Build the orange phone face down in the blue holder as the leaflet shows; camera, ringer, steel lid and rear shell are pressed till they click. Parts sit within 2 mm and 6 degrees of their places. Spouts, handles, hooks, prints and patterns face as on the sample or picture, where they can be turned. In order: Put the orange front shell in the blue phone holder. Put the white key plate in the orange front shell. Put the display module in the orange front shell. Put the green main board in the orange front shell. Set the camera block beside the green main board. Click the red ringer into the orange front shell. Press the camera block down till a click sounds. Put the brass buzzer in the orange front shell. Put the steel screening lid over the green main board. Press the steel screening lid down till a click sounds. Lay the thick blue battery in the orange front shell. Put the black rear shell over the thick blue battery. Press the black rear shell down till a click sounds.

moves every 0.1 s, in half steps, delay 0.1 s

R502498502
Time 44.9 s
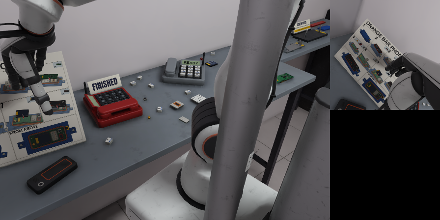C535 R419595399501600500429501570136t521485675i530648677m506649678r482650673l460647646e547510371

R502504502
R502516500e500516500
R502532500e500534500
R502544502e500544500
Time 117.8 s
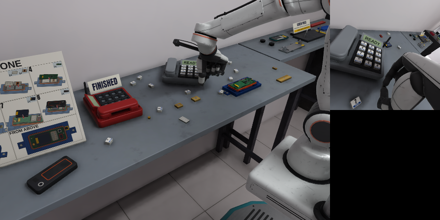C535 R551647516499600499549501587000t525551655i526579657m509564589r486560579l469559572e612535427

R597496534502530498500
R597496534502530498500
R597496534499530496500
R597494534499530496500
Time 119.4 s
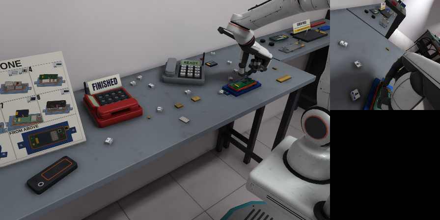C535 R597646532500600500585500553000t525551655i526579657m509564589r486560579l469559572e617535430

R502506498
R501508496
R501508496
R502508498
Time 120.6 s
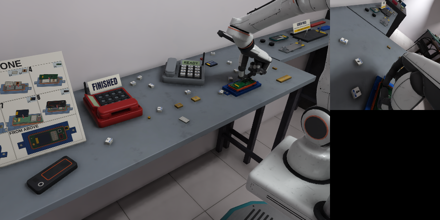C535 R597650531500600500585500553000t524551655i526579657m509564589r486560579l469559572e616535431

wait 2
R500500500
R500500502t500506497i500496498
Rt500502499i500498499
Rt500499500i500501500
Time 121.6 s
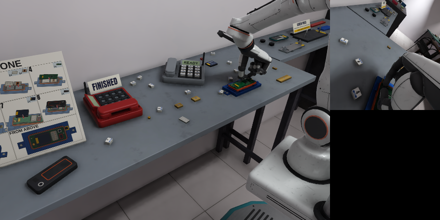C535 R597650532500600500585500553002t524549655i526580657m509564589r486560579l469559572e616535431

Rm500499508r500497509l501497507
Rm500500508r500499506l501498504
Rt501500500m500500508r500500504l501498506
Rm500499507r500500503l501498505
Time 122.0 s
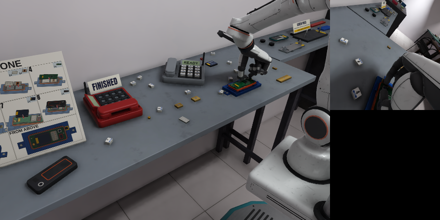C535 R597650532500600500585500553007t524547655i525586657m509563597r486557587l469557578e616535431

Rm500499505
Rr500500503l500500502
Rm499500502r500500503l500500502
Rr500500503
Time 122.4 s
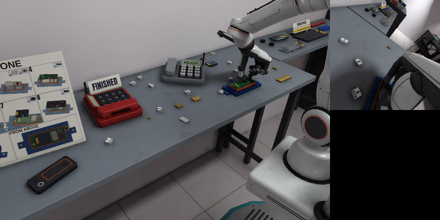C535 R597650532500600500585500553006t525547655i525587657m509562604r486557591l469555584e616535431

Rm500500501
hold
R500500498
hold
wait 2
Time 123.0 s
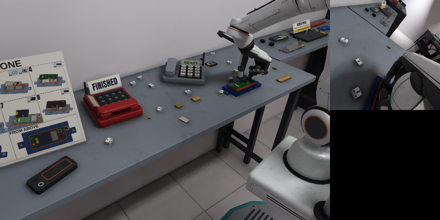C535 R597650532500600500585500553006t525547655i525587657m509562605r486557593l469555585e616535431

R500486500
R497474505500498500500t500497500i500502500
R486472525500492500500i500503500
R476478547500486500500
R463488569500480500500
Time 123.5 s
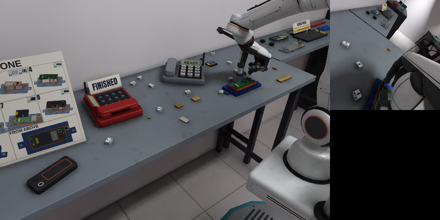C535 R596646534500600500583500556009t525545655i525589657m509562605r486557593l469555585e616535431

R455494581500476500500
R452498585500474500500
R450498588502470502500
R452498585502470502500
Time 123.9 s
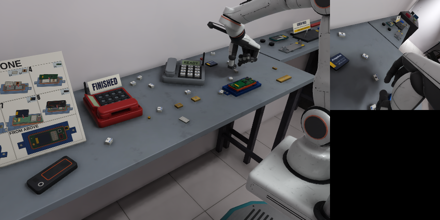C535 R586644551501600498572500569010t525544655i525590657m509562605r486557593l469555585e611538442

R450496586504470501500
R447496584504470501500
R445496582503472504500
R445498580503484504500
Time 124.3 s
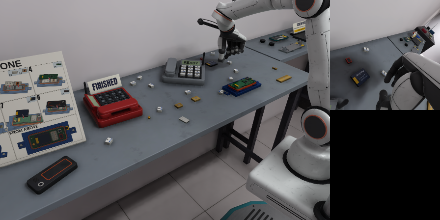C535 R575644570501600498554501584010t525544655i525590657m509562605r486557593l469555585e605544454

R442500579
R440514567
R446524554504500501500
R458530540
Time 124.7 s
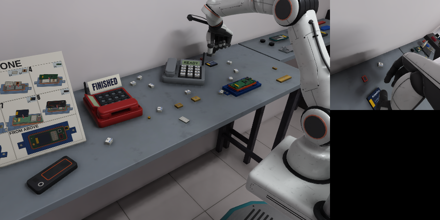C535 R561647589501600498548501588010t525544655i525590657m509562605r486557593l469555585e595558471

R472524525
R486512511
hold
R500498498
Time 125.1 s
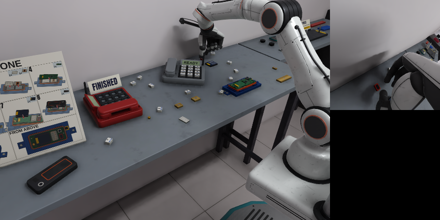C535 R556651594501600499548500588010t525544655i525590657m509562605r486557593l469555585e593563474

hold
hold
R498500500
R496504501
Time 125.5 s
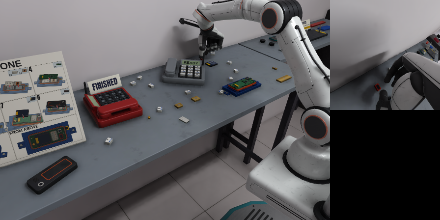C535 R555651594500600500548500588010t525544655i525590657m509562605r486557593l469555585e593563474

R494506501
R494506501
R494504503
R494504503
